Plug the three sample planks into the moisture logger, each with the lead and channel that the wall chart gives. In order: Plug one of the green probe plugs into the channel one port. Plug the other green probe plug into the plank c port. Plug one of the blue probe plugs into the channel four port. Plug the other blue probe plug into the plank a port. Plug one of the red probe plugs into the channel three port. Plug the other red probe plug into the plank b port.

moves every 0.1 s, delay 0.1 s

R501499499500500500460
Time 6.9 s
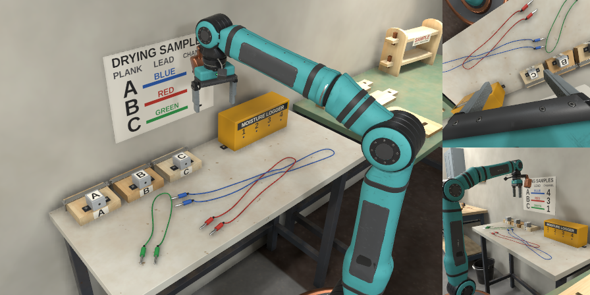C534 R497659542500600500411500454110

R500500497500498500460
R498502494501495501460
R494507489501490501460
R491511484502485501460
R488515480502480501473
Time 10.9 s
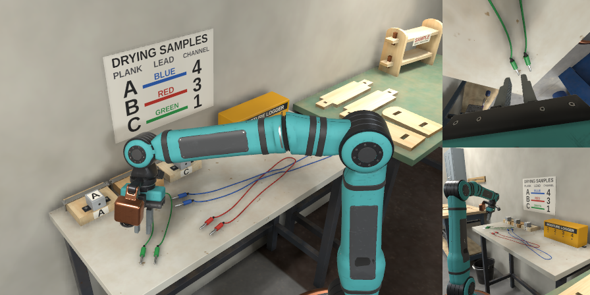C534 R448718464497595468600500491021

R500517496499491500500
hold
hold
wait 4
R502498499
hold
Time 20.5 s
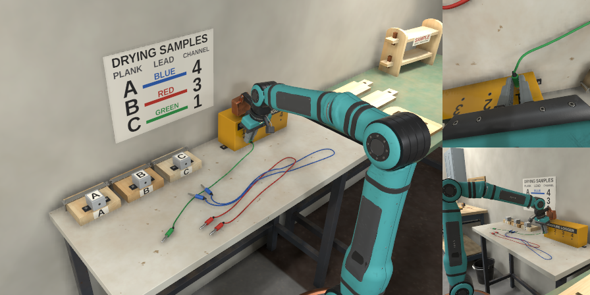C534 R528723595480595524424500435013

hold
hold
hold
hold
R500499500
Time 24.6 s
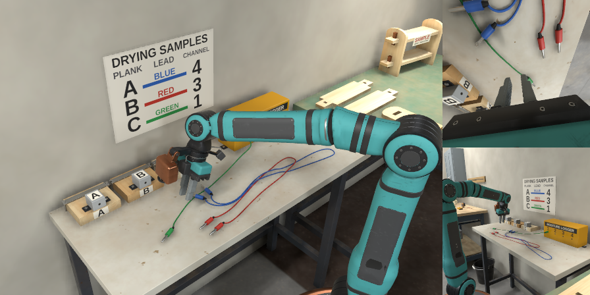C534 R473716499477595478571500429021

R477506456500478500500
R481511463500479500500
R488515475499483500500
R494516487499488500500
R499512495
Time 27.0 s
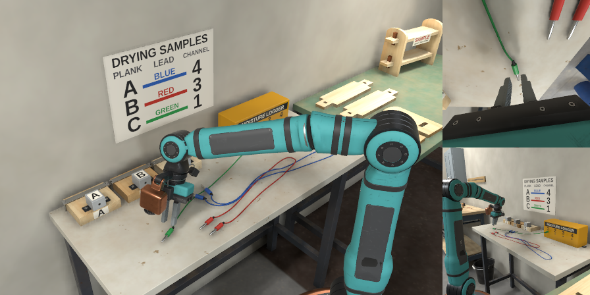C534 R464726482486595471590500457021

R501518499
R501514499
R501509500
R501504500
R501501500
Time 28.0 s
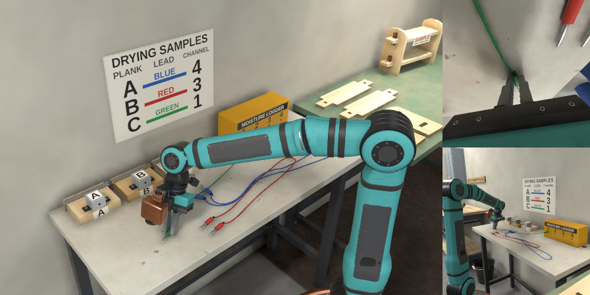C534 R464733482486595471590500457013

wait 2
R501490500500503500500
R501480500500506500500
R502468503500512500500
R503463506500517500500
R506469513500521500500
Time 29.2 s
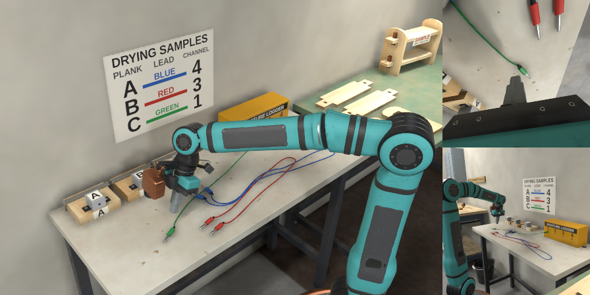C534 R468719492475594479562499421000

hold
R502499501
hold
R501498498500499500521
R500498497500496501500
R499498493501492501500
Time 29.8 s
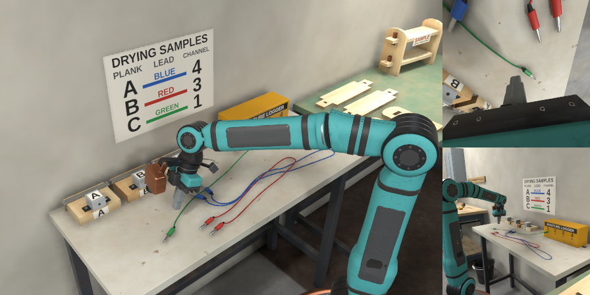C534 R468719494474594480558499418014

R498498490501487501500
R497498486500483500500
R496498484500481500500
R495498483500479500500
R495498483500478500500
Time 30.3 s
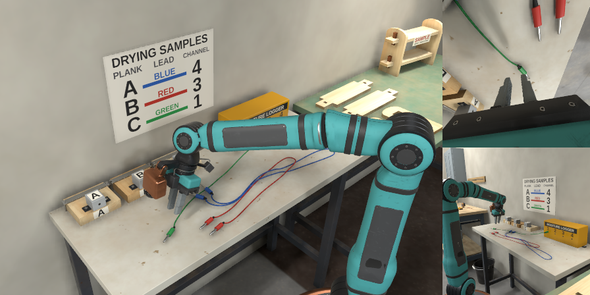C534 R467719489477594476573500432021

R496499484500479500500
R497503486500481500500
R499507489500484500500
R500511494500488500500
R501510497500492499500
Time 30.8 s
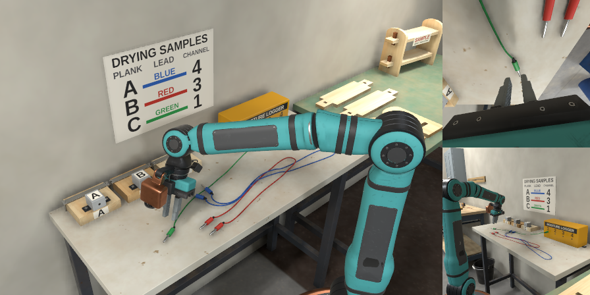C534 R465721483485595471590501456021

hold
hold
hold
hold
R502499500499500501500
R502500500
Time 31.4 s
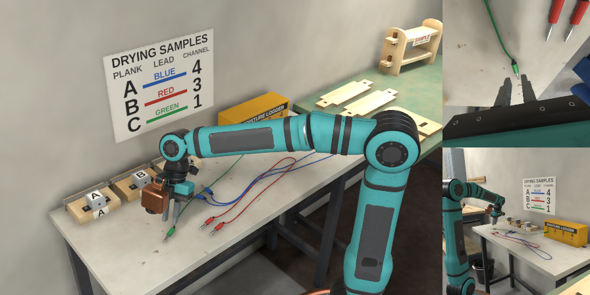C534 R465723483487595470592500460021

hold
hold
hold
R501506500
R501513500501500500500
R501520500
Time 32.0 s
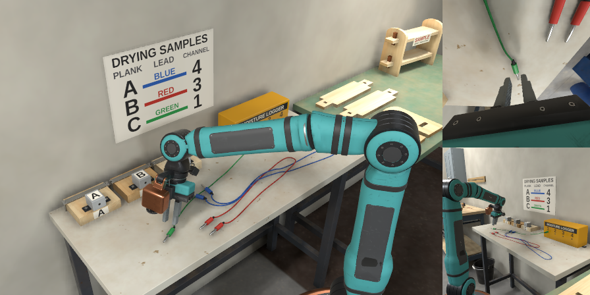C534 R465724483487594470592500460021

R501521500
R501518500
R502514500
R501508500
R502504499
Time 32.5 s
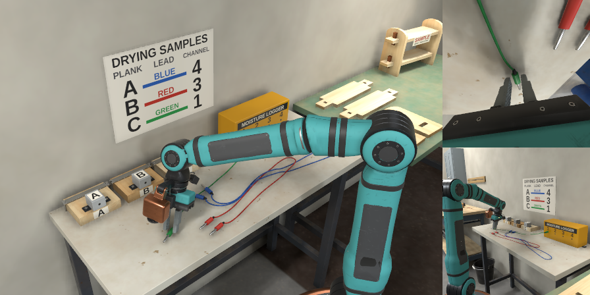C534 R465732483487595470592500460021

R501501499
hold
R501499500
R501499500500500500479
hold
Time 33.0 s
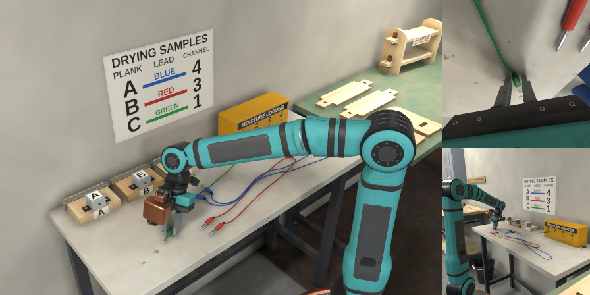C534 R465733483487595470592500460014

hold
hold
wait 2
R501490500500502500500
R501480500500506500500
R502467503500512500500
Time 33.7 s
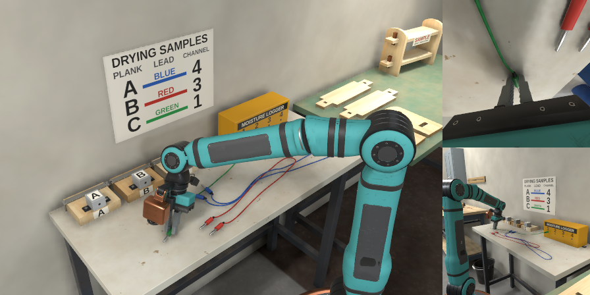C534 R465731483487595471591500458013

R503462506500517500500
R506468513500521500500
R508480518500523500500
R510490522500524500500
R510495523501525500500
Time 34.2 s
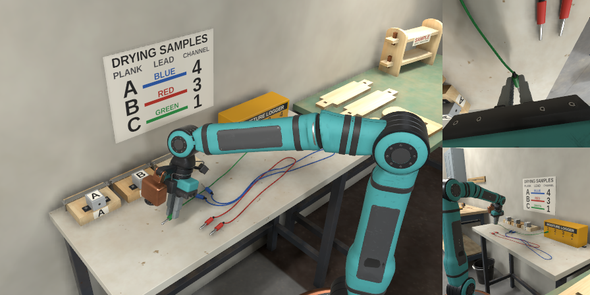C534 R467720488479595475575499434013

R511496524501525500500
R511497524501525500500
R512498524500524500500
R512497525501524501500
R512497524501524501500
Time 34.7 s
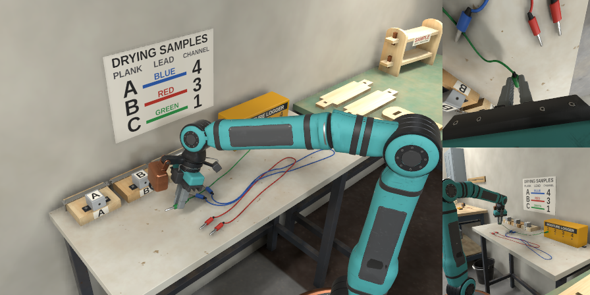C534 R471720499472595484546499411013

R512497525501525500500
R512498524500525500500
R512497524500525500500
R512497524501524500500
R512497525501524500500
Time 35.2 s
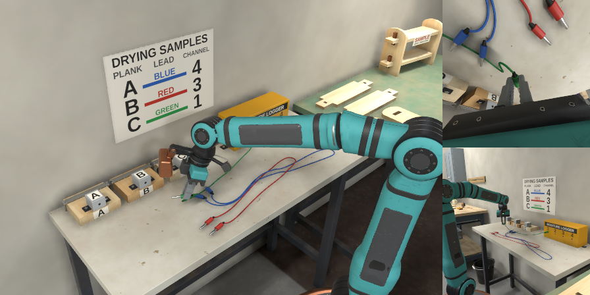C534 R476719509468595496511499401013

R512497525501524500500
R513497525500525500500
R513497525501525500500
R513497524501525500500
R513497524501524500500
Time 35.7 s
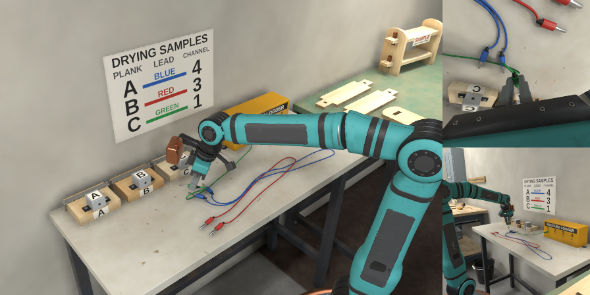C534 R481718520469595508475500403013

R513497524500524500500
R513497524500524500500
R513497524501525500500
R512498525501525500500
R509500526501524499500
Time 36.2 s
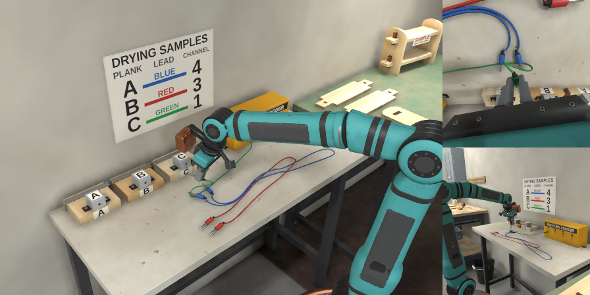C534 R486717531473595518442499419013

R500506529500520499500
R490511531500516499500
R485514529501511500500
R485512523501507500500
R491507513
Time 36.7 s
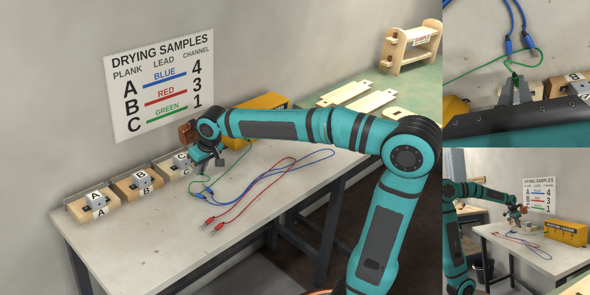C534 R483722543479595524425500434013

hold
hold
hold
R498499502500501501500
R495499505
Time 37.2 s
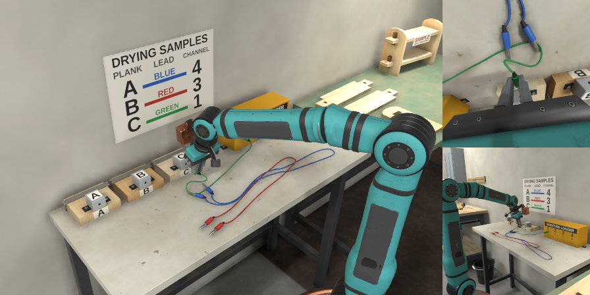C534 R482723544479595525424500435013

R493499507501501501500
R493498508
R494498508
R493498508
R492499510
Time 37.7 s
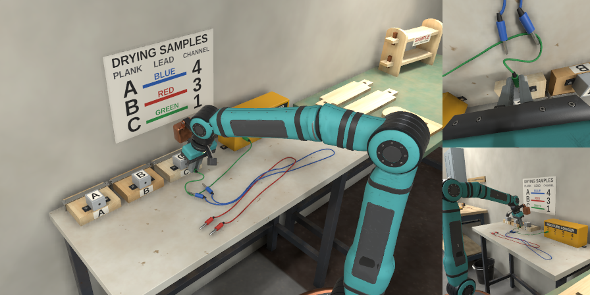C534 R478723548479594525424500435013

R490499512
R489499513500500501500
R489499513
R491499511
hold
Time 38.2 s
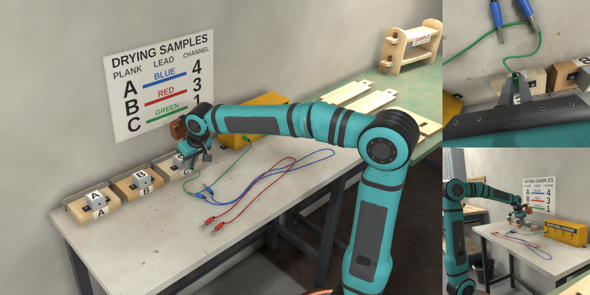C534 R475723552479595525423500436013

hold
hold
R500499501
R501499499
R502499498
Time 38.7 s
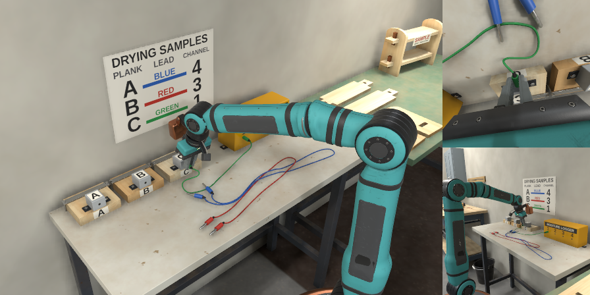C534 R475723552479595525424500436013

hold
hold
hold
R501499499500500500510
R501499499500500500509
hold
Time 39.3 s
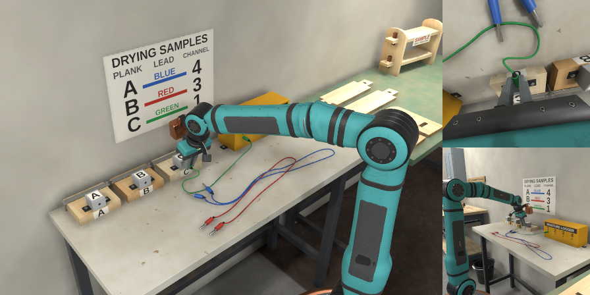C534 R475723552478594526424500436022

hold
R502497499
R504491497
R507484494500501500500
R513476486500502500500
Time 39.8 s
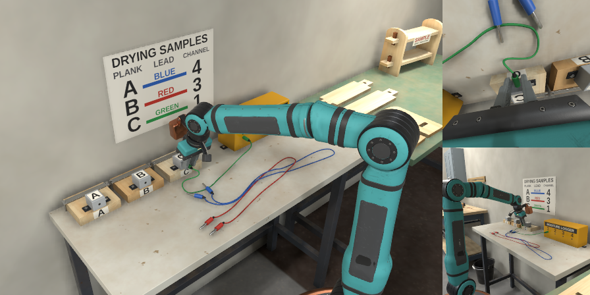C534 R475721551478594526423500436022

R521474477500503500500
R531482466499505500500
R538495459499507500500
R538509459499507499500
R534517465500506499500
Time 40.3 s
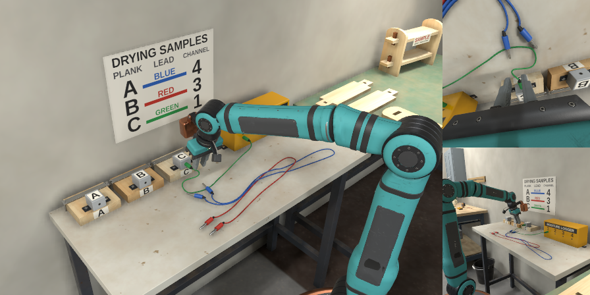C534 R487716538480594527419499442022

R523520476500504499500
R512519487500503500500
R504513495
R501506499499501500500
R501500499
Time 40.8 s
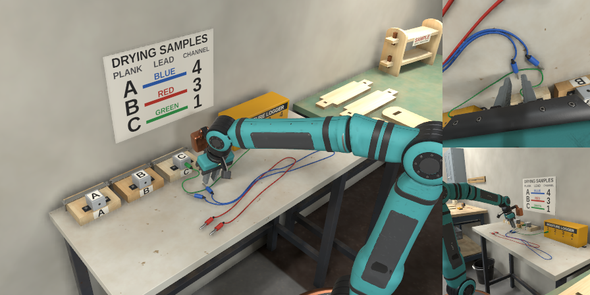C534 R493723532482594527416500445022

hold
hold
R501507500
R501515500
R501522500
R501522499
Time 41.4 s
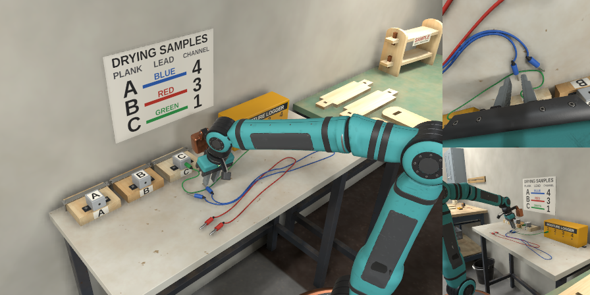C534 R493726532482595527416499445022

R502519499
R501514499
R501509499
R501504500
R501501500
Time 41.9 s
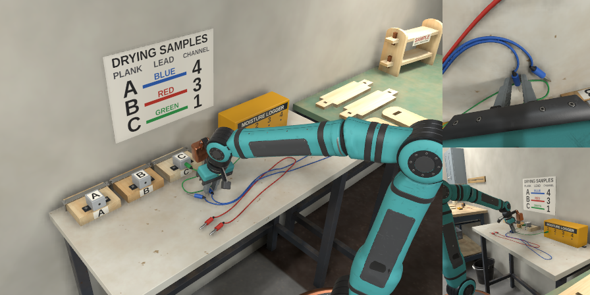C534 R493733532482595527416500445022

hold
hold
R501499499501500499479
hold
hold
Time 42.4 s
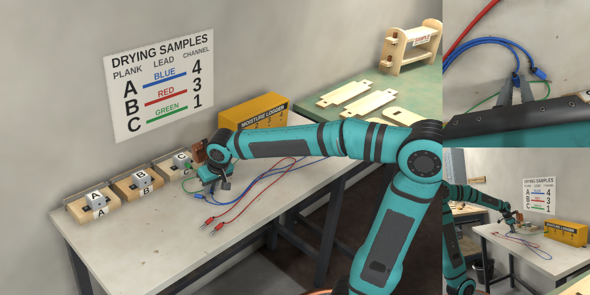C534 R493734532483595528416501445013

hold
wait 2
R500490500499499501500
R501481501
R507467506499498501500
R516462513
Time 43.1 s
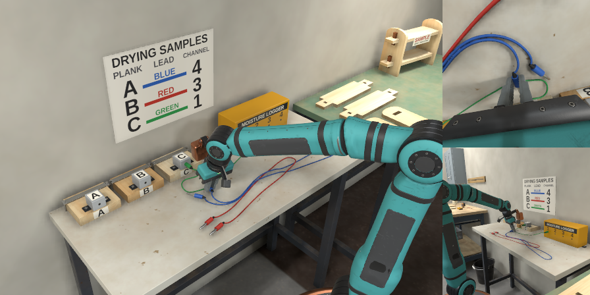C534 R493729532482595527417500444013

R529467525500498500500
R540479536500498500500
R547490543
R550495546501499500500
R550497546501499500500
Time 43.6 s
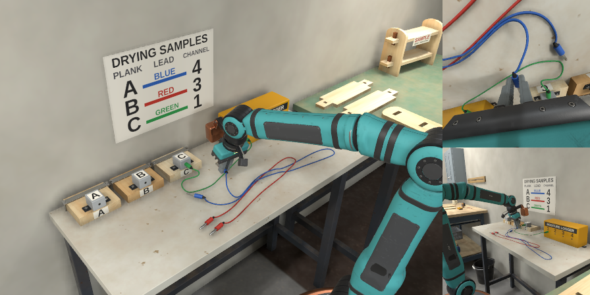C534 R509720547480595525419498442013

R550497546501498499500
R550497546
R550497546501499499500
R551498546501499499500
R550498546
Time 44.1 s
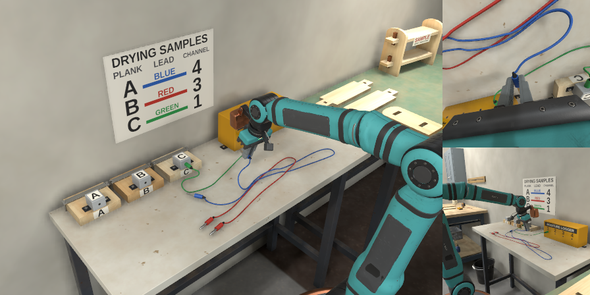C534 R530719566480595525420499440013

R550498546501498500500
R550498546
R550498546
R550497546500499499500
R550497546
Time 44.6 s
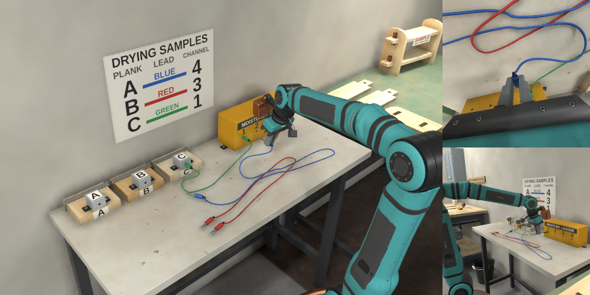C534 R551718586479594525421499438013

R550498546500498499500
R550498546
R549498546
R546499547501499499500
R540501547
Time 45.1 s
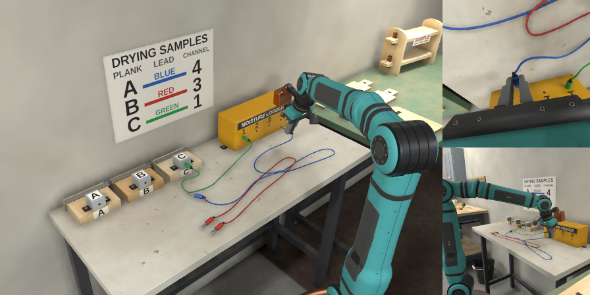C534 R572717606478594524423499437013

R523507544500498499500
R504512540
R491514531
R487511521501499500500
R491506511
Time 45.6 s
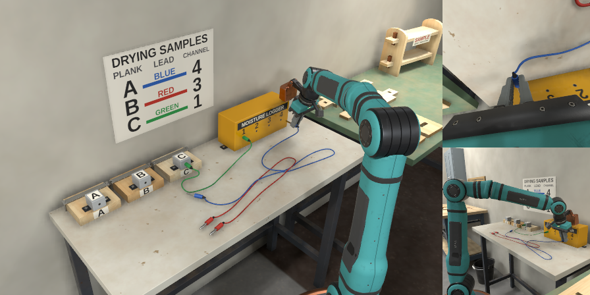C534 R575722622479595524424499435013

hold
hold
R499499499
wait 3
R499498499
R498498498
hold
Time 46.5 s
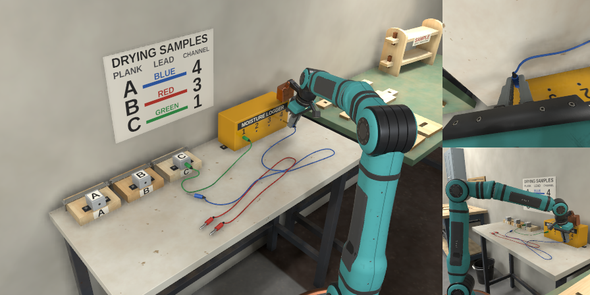C534 R574723623478595524424499435013

hold
R500499499
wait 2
R498499501
R496499504500501499500
R494499506
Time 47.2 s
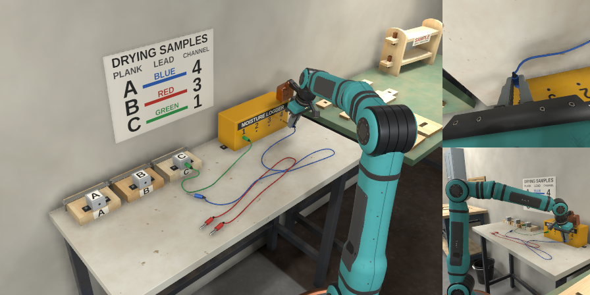C534 R573723623478595524424499435013

R493499507
R493499507
R493499508
R491499510
R490499511
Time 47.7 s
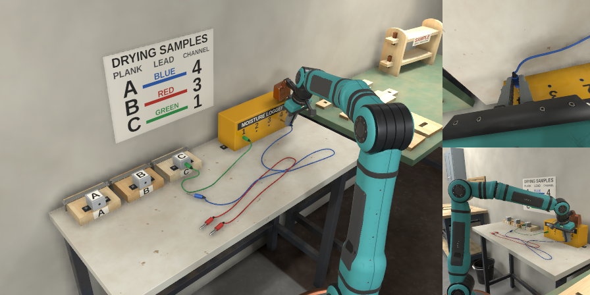C534 R570723627479595524424500435013

R488499512
R488499512
R490499510
hold
hold
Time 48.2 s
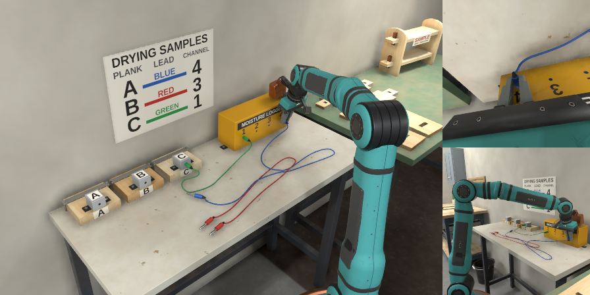C534 R567723631480595523424500435013

R496499503502500501500
R496499504
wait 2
R498499501
R500499499
R501500498
hold
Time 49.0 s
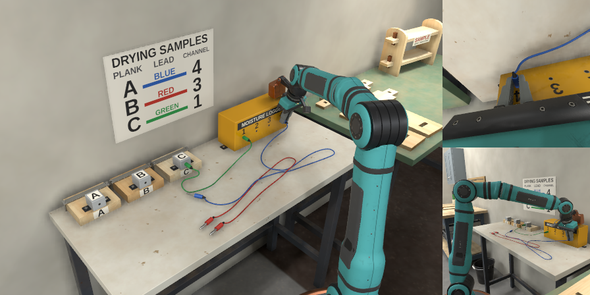C534 R567723631480595524424500435013

hold
hold
R500499499500500500510
R500499499500500500508
hold
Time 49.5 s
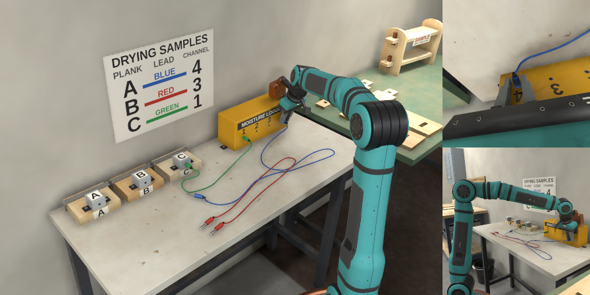C534 R567723631479595525424500435021

hold
R501494497500499500500
R503487494500498500500
R501478487500496500500
R495472475500494500500
R484474463500493500500
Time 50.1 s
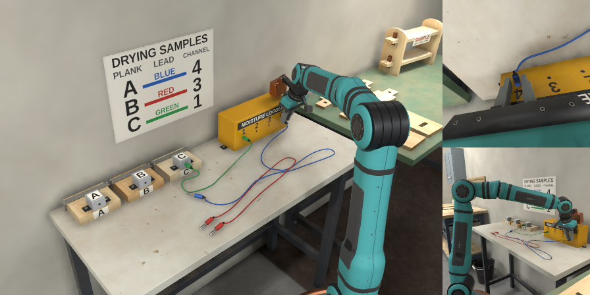C534 R568719629478595524425500433021

R471484453500493500500
R461494448500494500500
R457500447500494500500
R456500446500494500500
R456500445500493500500
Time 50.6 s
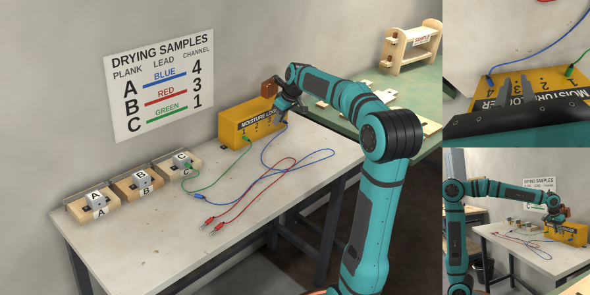C534 R554714609477595522432501426021

R456500445500493501500
R456500445500493501500
R457501446499494501500
R456501446499494500500
R456501446499494500500
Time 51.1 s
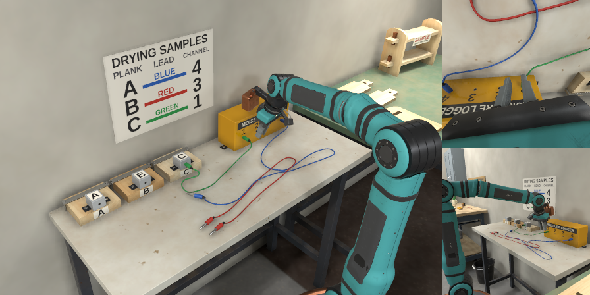C534 R536715586475595520440501420021

R456501445500494501500
R456500445500494501500
R456500445500493501500
R456501446499493501500
R456501446499493501500
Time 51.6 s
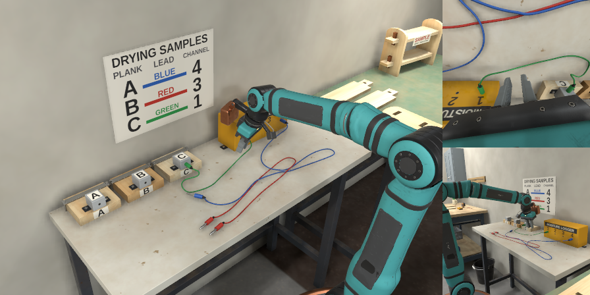C534 R517716564473595518447501415021

R457501446499494501500
R457500445499494501500
R456500445499494501500
R456500446499493501500
R458503448500493500500
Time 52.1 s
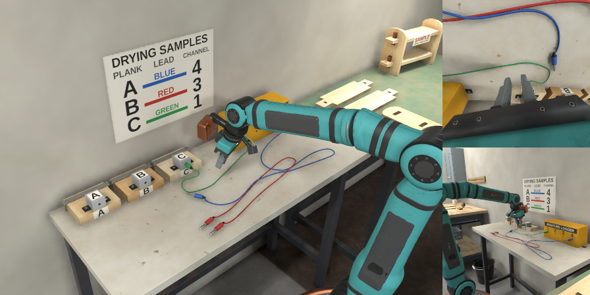C534 R498716541471595515455501411021

R461507452500493501500
R469512462499493501500
R481517476499493501500
R491516489499494500500
R498510496
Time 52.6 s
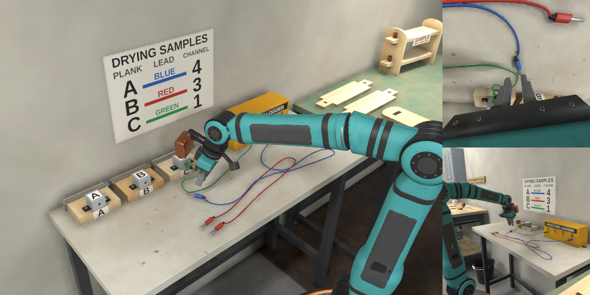C534 R484721525470595512464501407021

hold
hold
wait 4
R502499500
hold
hold
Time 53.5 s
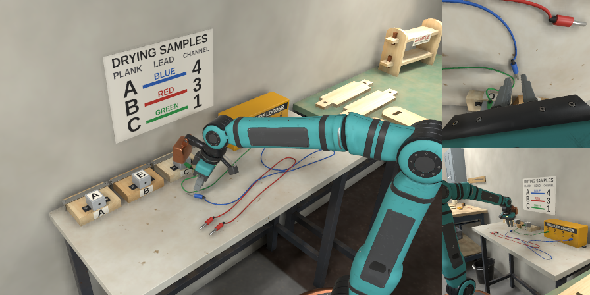C534 R484723524470595511466500406021

hold
R501507500500500501500
R501514500
R501521500
R501521500
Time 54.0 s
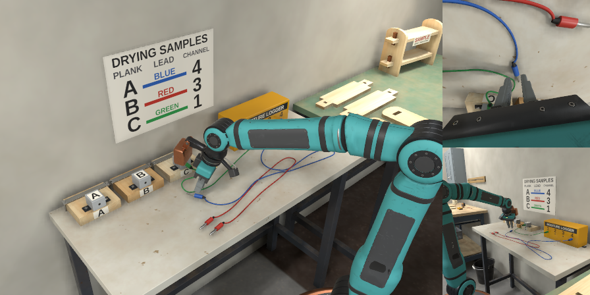C534 R484727524469595511466500406021

R501519500
R501514500
R501508500
R501505500
hold
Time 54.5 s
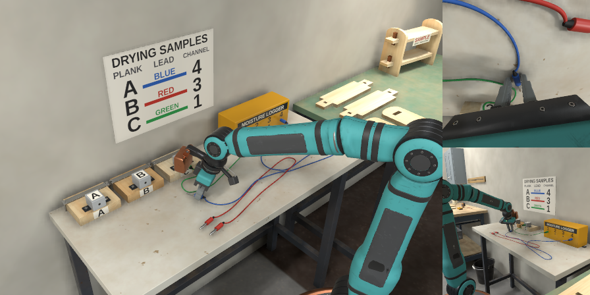C534 R484733524469594511466500406021

R501500499
hold
R501498499500500500479
hold
R501499500
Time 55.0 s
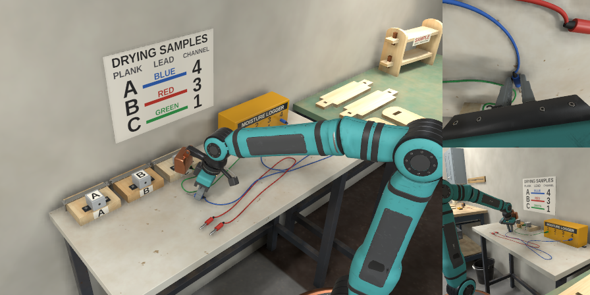C534 R484733524469595511466500406013

hold
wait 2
R501491499500501500500
R500481499500503500500
R494468495500506500500
R486461489500509500500
